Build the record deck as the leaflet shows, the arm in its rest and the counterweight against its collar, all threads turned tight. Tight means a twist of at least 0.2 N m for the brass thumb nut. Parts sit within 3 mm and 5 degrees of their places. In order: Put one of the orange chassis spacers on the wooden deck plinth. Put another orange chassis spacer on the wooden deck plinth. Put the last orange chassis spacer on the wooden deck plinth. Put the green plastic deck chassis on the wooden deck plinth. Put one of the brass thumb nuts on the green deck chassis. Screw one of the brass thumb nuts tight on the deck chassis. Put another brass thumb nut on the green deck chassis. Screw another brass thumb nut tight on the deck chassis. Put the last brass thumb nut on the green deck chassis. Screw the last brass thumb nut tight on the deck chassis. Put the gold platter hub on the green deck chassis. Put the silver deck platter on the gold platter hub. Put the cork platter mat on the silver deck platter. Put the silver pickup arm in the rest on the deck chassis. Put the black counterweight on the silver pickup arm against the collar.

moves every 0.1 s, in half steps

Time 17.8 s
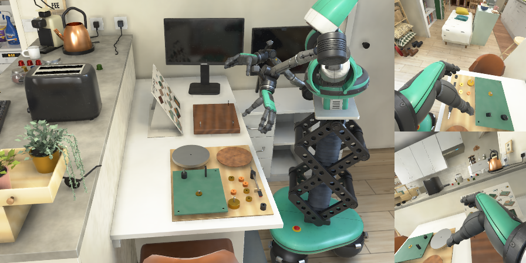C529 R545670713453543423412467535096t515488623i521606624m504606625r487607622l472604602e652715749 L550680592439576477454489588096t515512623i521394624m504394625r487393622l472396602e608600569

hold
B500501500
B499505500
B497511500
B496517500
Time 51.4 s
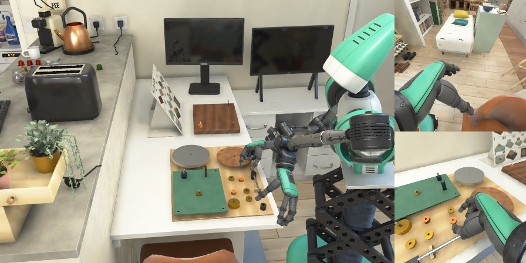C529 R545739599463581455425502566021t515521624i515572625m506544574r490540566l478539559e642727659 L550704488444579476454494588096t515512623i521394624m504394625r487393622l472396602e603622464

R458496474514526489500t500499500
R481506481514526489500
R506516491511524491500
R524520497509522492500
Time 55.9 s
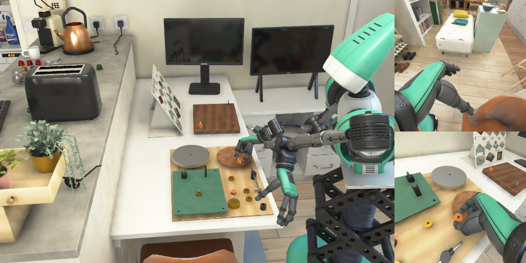C529 R542741619466590472437500578009t515531624i515564625m506545563r490543556l478541551e638726660 L550704488444579476454494588096t515512623i521394624m504394625r487393622l472396602e603621464

R501486605500488500500e547462579
R500488606500488500500e546456575
R501490608500488500500e549452571
R501490608500488500500e547446565
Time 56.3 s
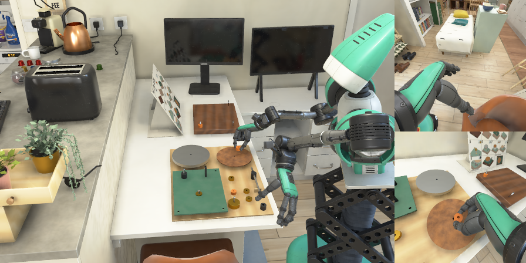C529 R542739642469590469430500572009t515531624i515564625m506545563r490543556l478541551e648717676 L550704488444579476454494588096t515512623i521394624m504394625r487393622l472396602e603622464

R501492608500488500500e544442560
R500492606500488500500
R500494606500486500500
R499492609501486502500
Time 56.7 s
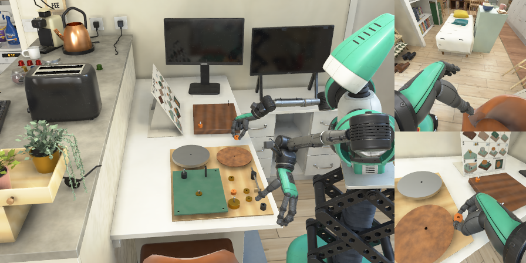C529 R542737665472590466423501564009t515531624i515564625m506545563r490543556l478541551e656704687 L550704488444579476454494588096t515512623i521394624m504394625r487393622l472396602e603622464

R501494608500488500500
R500496606500488500500
R498494607498488501500
R501496608498488501500
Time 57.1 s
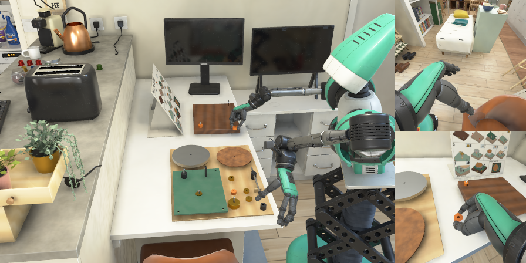C529 R543736688475590463418501557009t515531624i515564625m506545563r490543556l478541551e660693693 L550704488444579476454494588096t515512623i521394624m504394625r487393622l472396602e603622464

R500496606501488502500
R501498596501490502500
R498498581500490500500
R500500557
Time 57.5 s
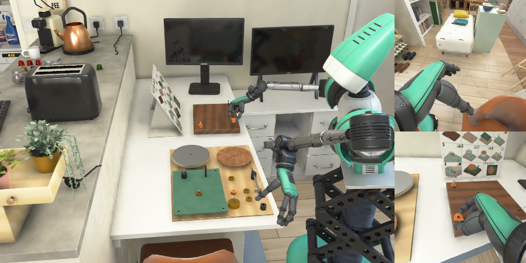C529 R543735707478589461414501550009t515531624i515564625m506545563r490543556l478541551e658690695 L550704488444579476454494588096t515512623i521394624m504394625r487393622l472396602e603622464

R499500533502496499500
R500500514
hold
R502500499
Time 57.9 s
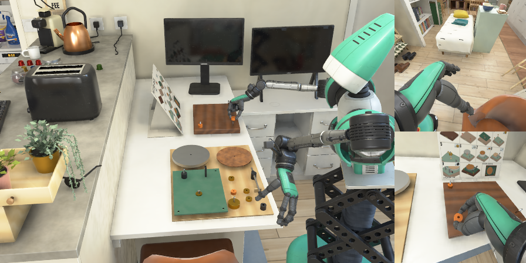C529 R543735710479590461413501549009t515531624i515564625m506545563r490543556l478541551e656691694 L550704488444579476454494588096t515512623i521394624m504394625r487393622l472396602e603622464

Rt500516495
R500500500
R499502503
R498506504
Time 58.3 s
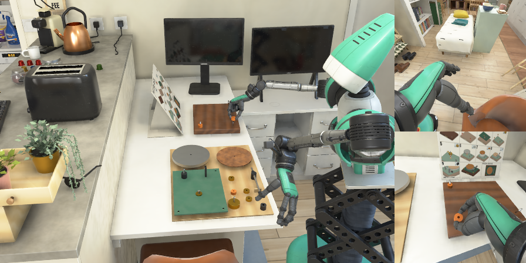C529 R543736710479590461413501549008t514531624i515564625m506545563r490543556l478541551e656691694 L550704488444579476454494588096t515512623i521394624m504394625r487393622l472396602e603622464

R497510502
R498514501
R499514503
R501510502
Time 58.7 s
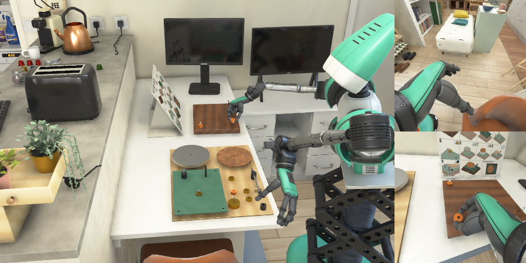C529 R543739711479590461413501549009t514531624i515564625m506545563r490543556l478541551e655693694 L550704488444579476454494588096t515512623i521394624m504394625r487393622l472396602e603622464

R500504500
hold
hold
hold
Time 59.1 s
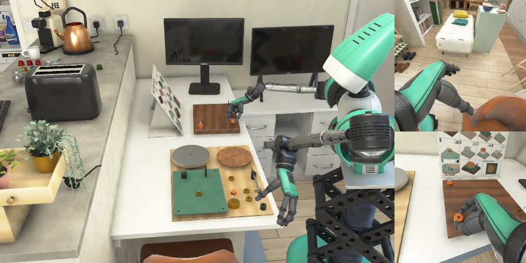C529 R543739711479590461413501549009t514531624i515564625m506545563r490543556l478541551e655693694 L550704488444579476454494588096t515512623i521394624m504394625r487393622l472396602e603622464

R500504500
R500512500
R500522500
R500528500
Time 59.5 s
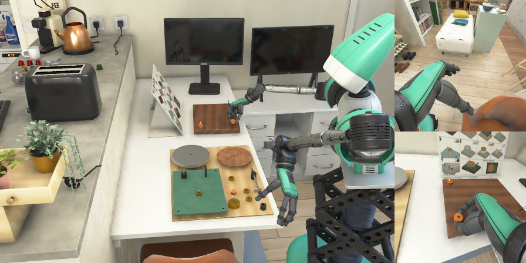C529 R542741711478590461413500550009t515531624i515563624m506545563r490543556l478541551e655694693 L550704488444579476454494588096t515512623i521394624m504394625r487393622l472396602e603622464

R500530500500500500500
R500528500t501512496i502489497
Rt501504499i501496499
Rt501500500i500501500
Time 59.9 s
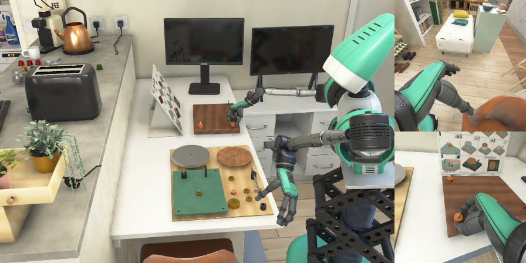C529 R543745711478590461413500549010t515530624i516564625m506545563r490543556l478541551e655696692 L550704488444579476454494588096t515512623i521394624m504394625r487393622l472396602e603622464

R500502500t500499500
Rt500498500i500502500
R500502500t500497500i500502500
Rt500492500i500506500m500499502r500499501l500499501
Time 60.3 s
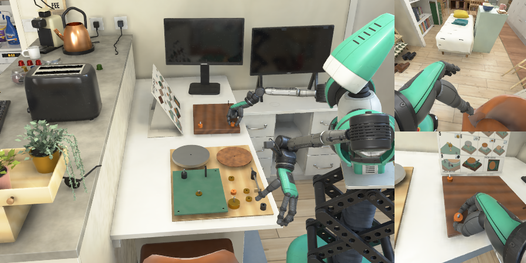C529 R542745711478590461413500549013t515528624i515567625m506545563r490543556l478541551e655696692 L550704488444579476454494588096t515512623i521394624m504394625r487393622l472396602e603622464

Rt500487500i500509500m500499505r500499502
Rt500486500m500498507r500498506l500499504
Rt500488500i500505501m500499507r500499504l501499504
Rt499492500m500500506r500497504l501499506
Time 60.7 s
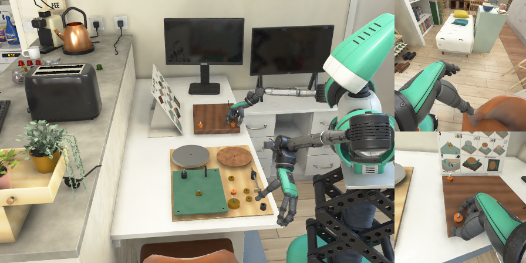C529 R543745711478590461413500549029t516515624i515575625m506543571r490541561l478540555e655696692 L550704488444579476454494588096t515512623i521394624m504394625r487393622l472396602e603622464

Rr500499505
Rt499500500m500500503l501499504
Rt499504501l500500502
Rt500506500i500497499
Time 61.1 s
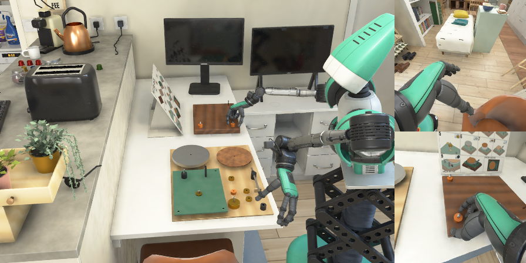C529 R543745711478590461413500549031t515513624i515575626m506543574r490540565l479539559e655696692 L550704488444579476454494588096t515512623i521394624m504394625r487393622l472396602e603622464

Rt500511499i500492498m500500498r500501499l500500499
Rt500516498i501487498m500500497r500500497l501500497
R500500500t499502500i499504501m500501500r500500501l501500501
R501490502t499496501i499508501
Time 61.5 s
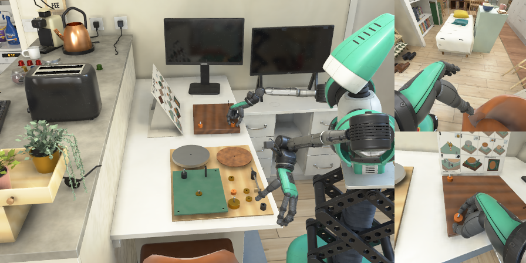C529 R543745711478590461413500549018t516523624i515570625m506543573r490540564l479539558e655696692 L550704488444579476454494588096t515512623i521394624m504394625r487393622l472396602e603622464

R502478503t499492501m500500502r500500502l500500502
R502456496i500503500m500500501r500500501
R502440485498502501500t500501500
R503434463498506501500t501508499i501495499r500500499e522458517
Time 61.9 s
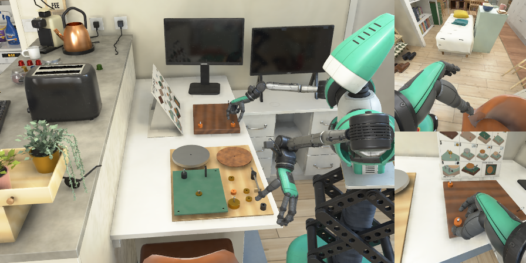C529 R543736709477589461414500551027t515518624i515576625m506544574r490540566l479539560e657692694 L550704488444579476454494588096t515512623i521394624m504394625r487393622l472396602e603622464

R502438438497508502500t500503500i500498500r499500500
R499448418497508502500t500505500i500496500r500500499
R499462407497508502500t501509499i501491499m500500497r500500498l500500498
R497470401497508502500t500498500i500500501m500500501r500500501l501500500
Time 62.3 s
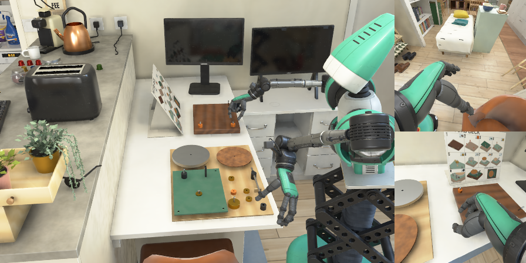C529 R542726691473588462417499556015t516526624i516568625m506544573r490540565l479539559e661685696 L550704488444579476454494588096t515512623i521394624m504394625r487393622l472396602e603621464

R495474397495510503500i500502500m500500501r500500501l500500501
R495480397495510503500l500500501
R497484396495510503500
R497488396497508502500
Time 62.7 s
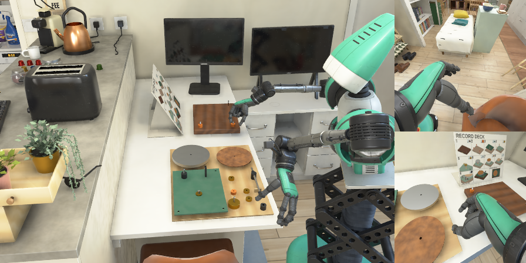C529 R541722669468587461422499562023t515520624i516573625m506544574r490540566l478539560e659691694 L550704488444579476454494588096t515512623i521394624m504394625r487393622l472396602e603621464

R496490394497508502500
R496494394497508502500
R496496394496510505500
R495498397496510505500
